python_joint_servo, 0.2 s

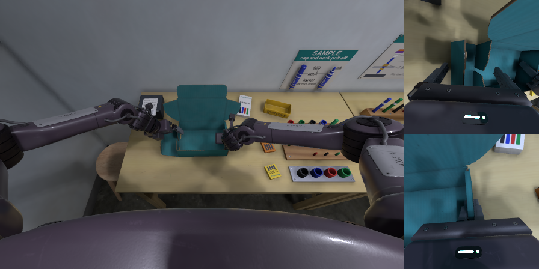R joints 63 33 -106 89 -30 -46 127, 542 -112 827, 55 0 -83, 0 -100 0, 9. L joints 64 47 -94 88 -40 -7 125, 533 151 863, 26 -36 -90, 0 -93 38, 110. Torso joints 829. Base. Head 0 58. Camera 123 1 1526, 53 0 -85, 0 -100 0
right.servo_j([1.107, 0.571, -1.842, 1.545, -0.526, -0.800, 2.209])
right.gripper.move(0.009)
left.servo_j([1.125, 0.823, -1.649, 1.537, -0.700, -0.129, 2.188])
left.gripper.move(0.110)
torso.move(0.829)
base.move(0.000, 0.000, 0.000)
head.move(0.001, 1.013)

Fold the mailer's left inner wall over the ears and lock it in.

right.servo_j([1.098, 0.561, -1.875, 1.530, -0.460, -0.815, 2.190])
right.gripper.move(0.000)
left.servo_j([1.127, 0.822, -1.648, 1.534, -0.703, -0.127, 2.186])
